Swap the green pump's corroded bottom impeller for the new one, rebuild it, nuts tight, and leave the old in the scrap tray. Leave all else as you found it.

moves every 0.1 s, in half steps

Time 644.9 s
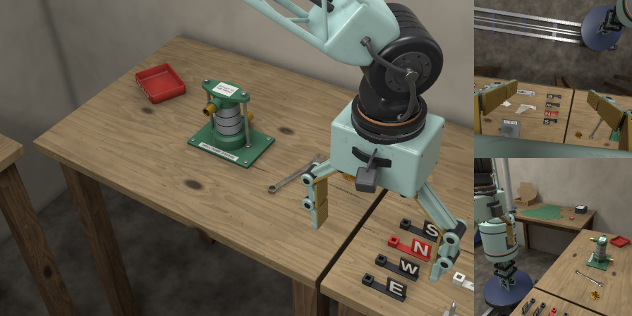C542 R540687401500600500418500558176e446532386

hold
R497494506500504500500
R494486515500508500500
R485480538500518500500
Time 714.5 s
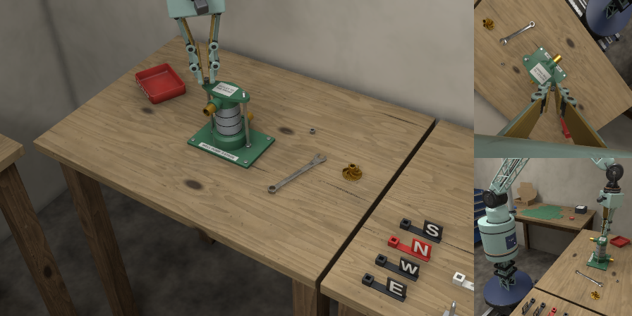C542 R469704549500600500400500491011e419552467

R500500500500420500500
R500500500500420500500
R500500500500418500500
R500500500500418500500
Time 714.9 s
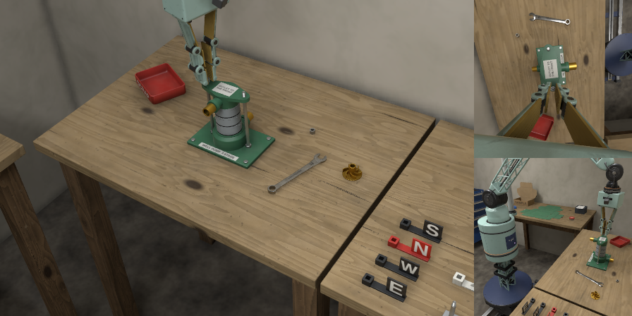C542 R469704549500600500429500430011e419552467

R500500500500418500500
R500500500500418500500
R500500500500418500500
R500500500500418500500
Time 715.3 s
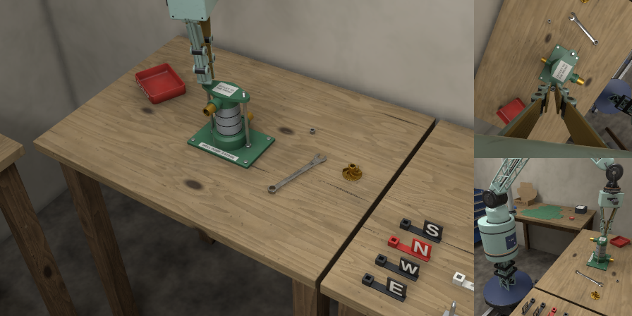C542 R469704549500600500483500401011e419552467

R500500500500418500500
R500500500500420500500
R500500500500420500500
R500500500500418500500
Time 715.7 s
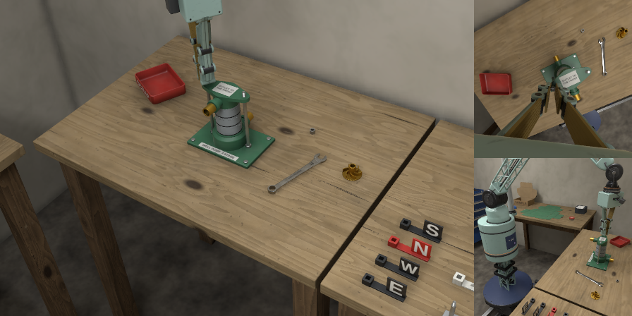C542 R469704549500600500543500410011e419551467

R500500500500426500510
R500500500500456500500
hold
hold
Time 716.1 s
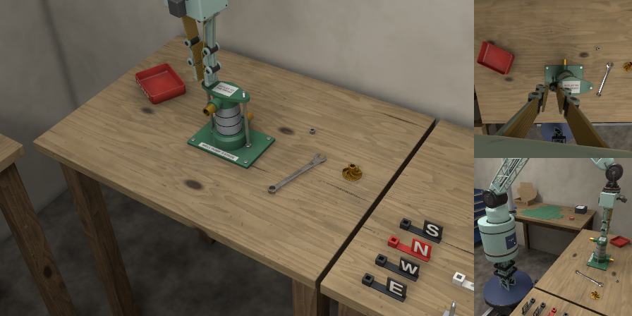C542 R469704549500600500572500431022e419551467

R500500500500508500500
R500500500500538500500
R500500500500568500500
R500500500500580500500
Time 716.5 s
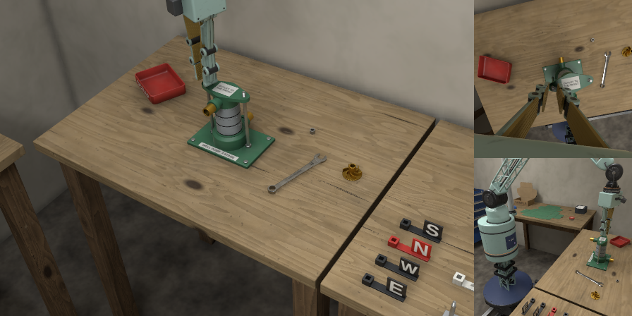C542 R469704549500600500551500414022e419551467

R500500500500582500500
R500500500500582500500
R500500500500582500500
R500500500500582500500
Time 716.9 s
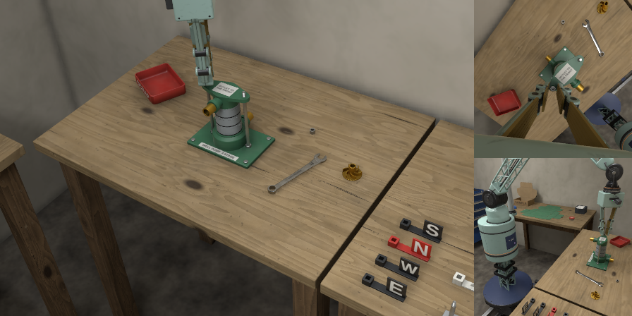C542 R469704549500600500491500400022e419551467

R500500500500582500500
R500500500500582500500
R500500500500582500500
R500500500500582500500
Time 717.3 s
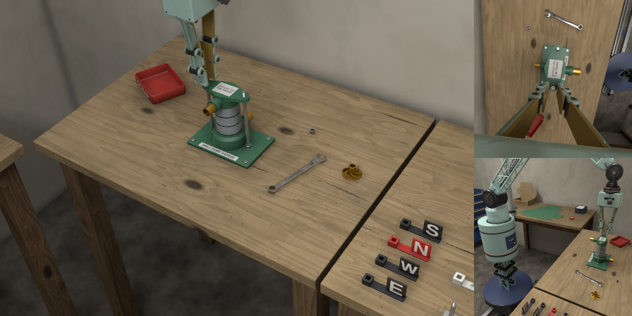C542 R469704549500600500435500424022e419552467

R500500500500582500500
R500500500500580500500
R500500500500580500500
R500500500500582500500
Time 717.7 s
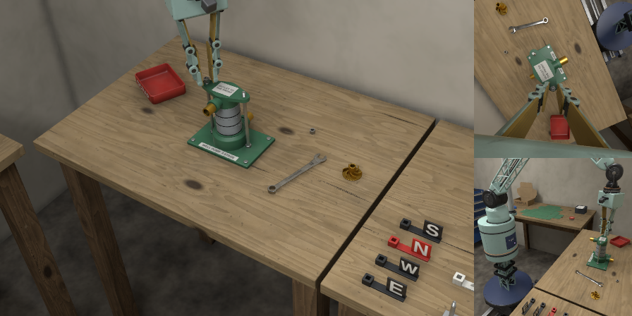C542 R469704549500600500403500476022e419552467

R500500500500582500500
R500500500500582500500
R500500500500582500500
R500500500500582500500
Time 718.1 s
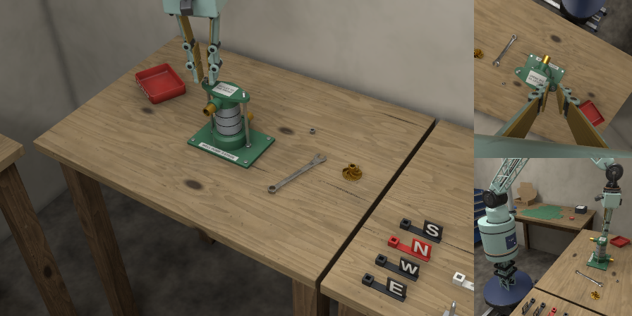C542 R469704549500600500407500537022e419552467

R500500500500582500500
R500500500500582500500
R500500500500580500500
R500500500500580500500
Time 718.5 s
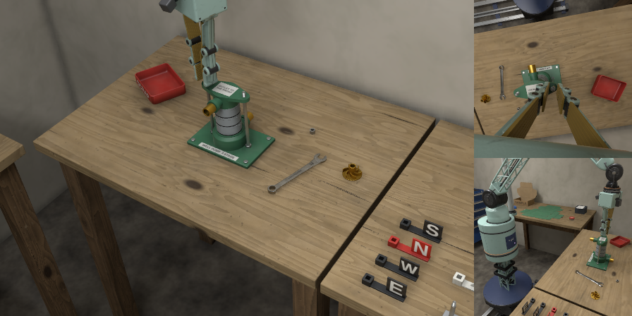C542 R469704549500600500446500584022e419552467

R500500500500582500500
R500500500500582500500
R500500500500582500500
R500500500500582500500
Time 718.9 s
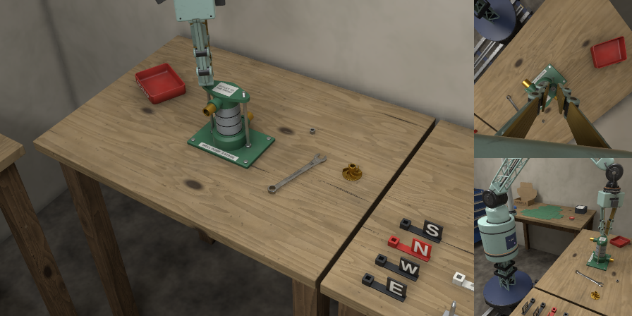C542 R469704549500600500505500600022e419552467

R500500500500582500500
R500500500500582500500
R500498500500582500500
R500498500500580500500
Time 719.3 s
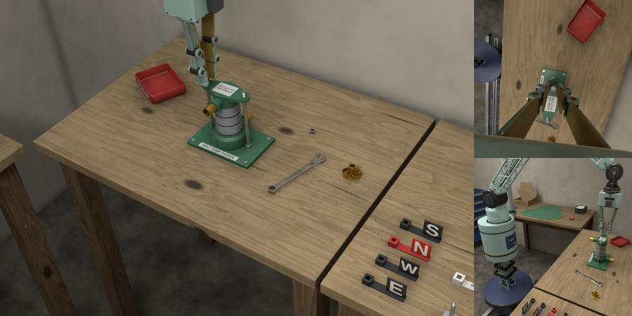C542 R469704549500600500562500578022e419552467

R500500500500580500500
R500502500500582500500
R500500500500570500500
R500500500500536500500
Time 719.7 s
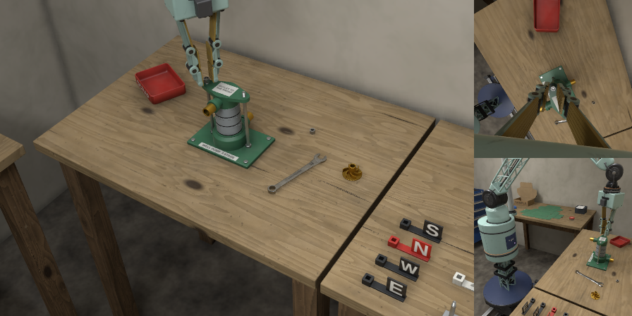C542 R469704549500600500595500531022e419552467

R500500500500510500500
hold
hold
R500500500500498500478
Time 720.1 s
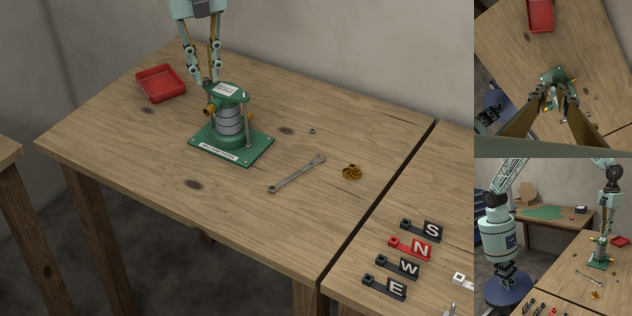C542 R469704549500600500596500527022e419552467

hold
hold
R500500500
hold
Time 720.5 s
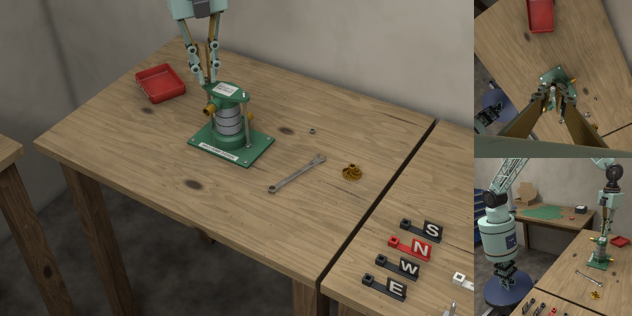C542 R469704549500600500596500528012e419552467

hold
R500500500502488500500
R500498500502456500500
R500498500500430500500
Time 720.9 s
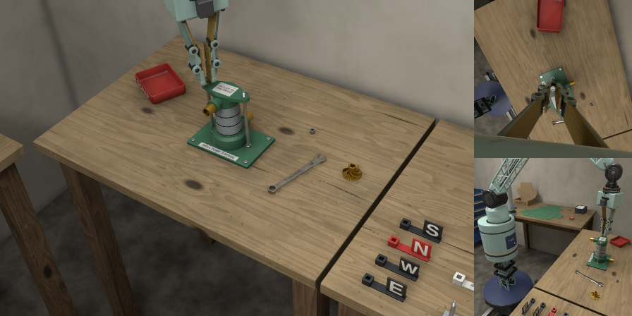C542 R469704549500600501591500541011e419551466

R500498500498420500500
R500498500500418500500
R500498500500418500500
R500498500500418500500
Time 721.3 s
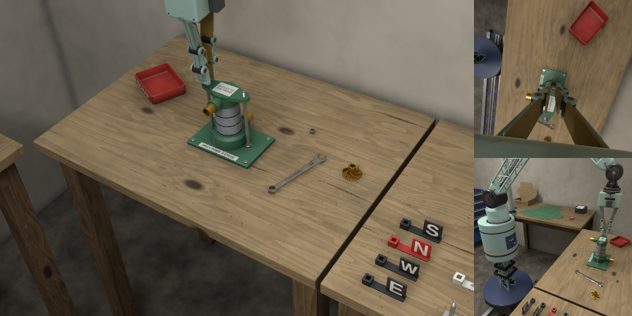C542 R469704549500600500544500590011e419552467

R500498500500418500500
R500498500500418500500
R500498500500418500500
R500498500500418500500
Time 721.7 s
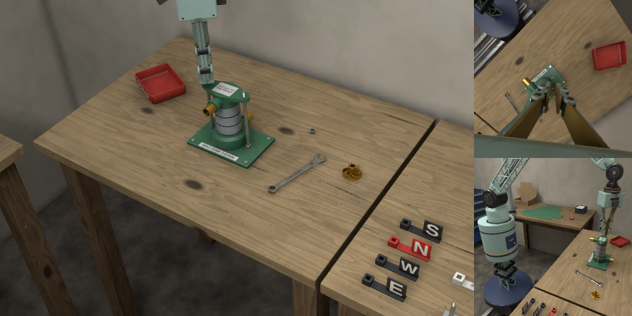C542 R469704549500600500483500599011e419552467

R500498500500418500500
R500498500500418500500
R500498500502418500500
R500498500500418500500
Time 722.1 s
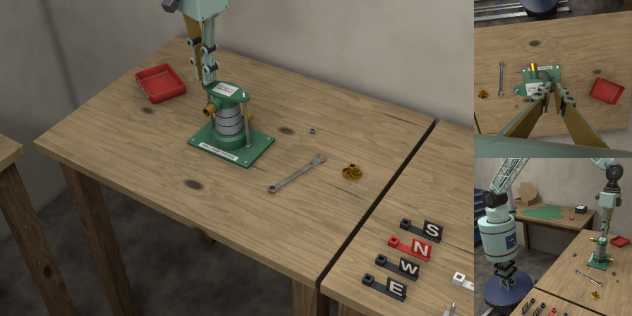C542 R469704549500600500429500570011e419552467

R500498500500420500500
R500498500500420500500
R500498498500418500500
R500498500500418500500
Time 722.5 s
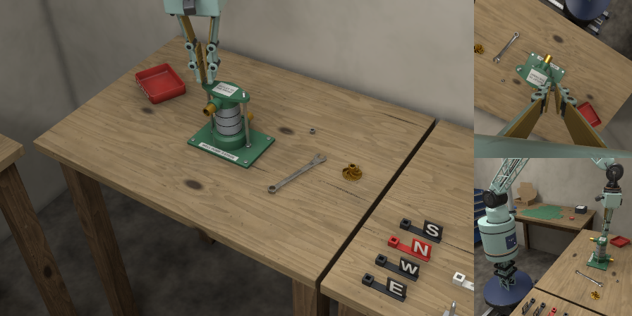C542 R469704549500600500401500516011e419552467

R500498498500418500500
R500498498500418500500
R500498498500418500500
R500498500500418500500
